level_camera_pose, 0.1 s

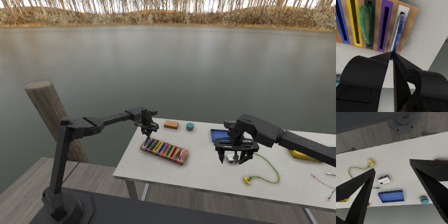R 258 486 376, 6 100 2, -99 5 9, 66. L -121 614 671, 8 98 16, -90 0 43, 5. Camera 1526, 0 55 84, 100 0 0
R564622344506600502401505509066 L470654418508598516410500543005

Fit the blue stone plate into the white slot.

L470656418508598516410500543001
